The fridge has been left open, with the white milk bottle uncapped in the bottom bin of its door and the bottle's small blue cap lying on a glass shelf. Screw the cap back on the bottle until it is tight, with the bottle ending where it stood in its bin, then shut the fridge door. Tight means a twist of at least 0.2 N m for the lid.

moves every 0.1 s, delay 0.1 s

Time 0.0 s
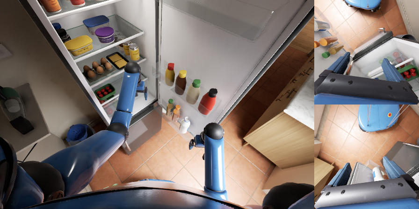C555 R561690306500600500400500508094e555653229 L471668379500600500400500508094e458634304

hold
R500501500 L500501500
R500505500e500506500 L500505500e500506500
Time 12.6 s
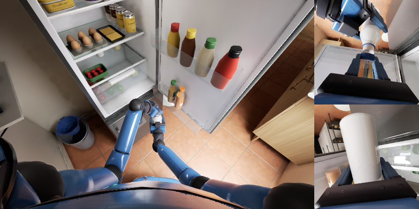C555 R501705367496521598400500495072e545652254 L505679363548578539437500578036e453652265

L497502497503500496500
L498502498506500493500
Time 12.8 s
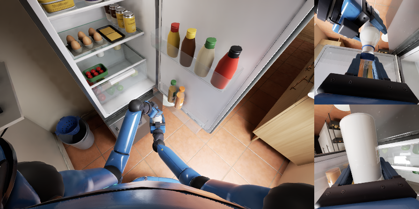C555 R501705367496521598400500495072e545652254 L504679362549577540437500578036e452652263

L499502498508500490500
R500499500500500500500 L500502499509500489500
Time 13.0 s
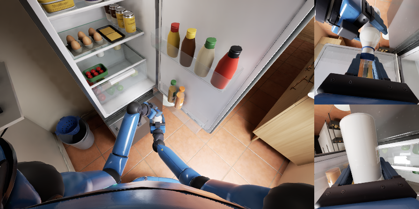C555 R501705367496521598400500495072e545652254 L504680362554572544437500578036e451653259

L500502499509500489500
L500501500508500491500
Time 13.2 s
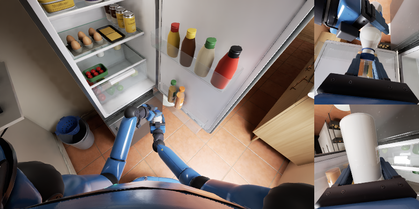C555 R501705367495521598400500495072e545652255 L504681362560564548437500578036e450653255

L500500500505500494500
R500499499
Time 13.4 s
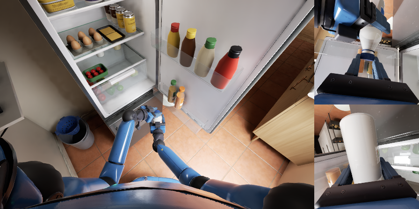C555 R501705367495521598400500495072e545652255 L503681362564557552437500578036e449653253

hold
hold
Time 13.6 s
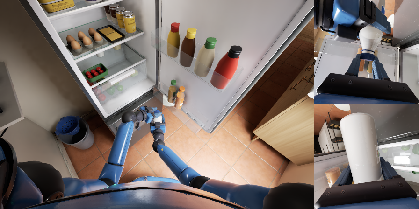C555 R501705367496521598400500495072e545652255 L503681362564557552437500578036e449653253

L501499500500500500520
hold
